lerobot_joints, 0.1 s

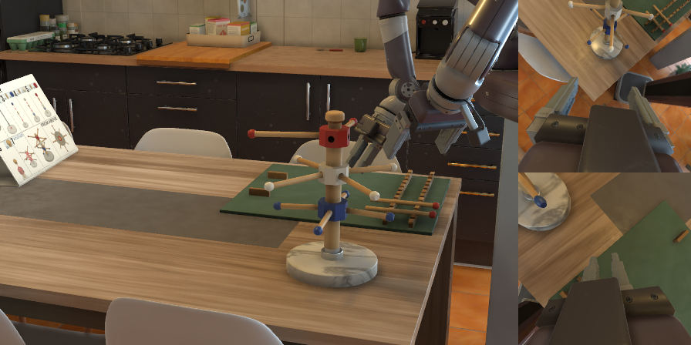R joints 58 48 38 108 -50 -43 -39, 323 -385 898, 58 6 -81, 38 -90 21, 26. L joints 19 16 47 77 -136 -59 46, 453 179 1099, 5 -62 -79, -100 -8 0, 94. Torso joints 844. Base. Camera 1072 1366 1445, -26 -92 -29, -96 27 -1
{"right_j1.pos": 57.7, "right_j2.pos": 47.6, "right_j3.pos": 37.9, "right_j4.pos": 108.1, "right_j5.pos": -49.7, "right_j6.pos": -43.3, "right_j7.pos": -38.7, "right_grip.pos": 27, "left_j1.pos": 18.7, "left_j2.pos": 16.2, "left_j3.pos": 46.6, "left_j4.pos": 77.5, "left_j5.pos": -135.7, "left_j6.pos": -59.3, "left_j7.pos": 45.9, "left_grip.pos": 100, "t1.pos": 843.7, "forward.pos": 0.0, "left.pos": 0.0, "turn_left.pos": 0.0}

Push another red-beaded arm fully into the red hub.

{"right_j1.pos": 59.0, "right_j2.pos": 47.5, "right_j3.pos": 39.2, "right_j4.pos": 108.8, "right_j5.pos": -38.2, "right_j6.pos": -37.5, "right_j7.pos": -35.7, "right_grip.pos": 27, "left_j1.pos": 18.7, "left_j2.pos": 16.2, "left_j3.pos": 46.6, "left_j4.pos": 77.4, "left_j5.pos": -135.7, "left_j6.pos": -59.3, "left_j7.pos": 46.0, "left_grip.pos": 100, "t1.pos": 843.6, "forward.pos": 0.0, "left.pos": 0.0, "turn_left.pos": 0.0}
